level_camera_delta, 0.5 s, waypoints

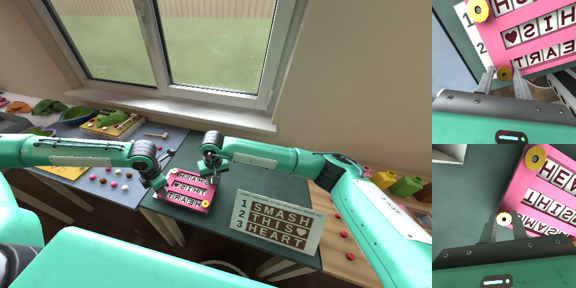R -10 528 333, 1 100 0, -95 0 -30, 26. L -218 530 294, 0 100 1, 68 1 -74, 36. Base. Camera 584, 0 69 73, 100 0 0

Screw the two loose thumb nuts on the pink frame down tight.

R499501499501637499490 L499500500499364499500 B500500500
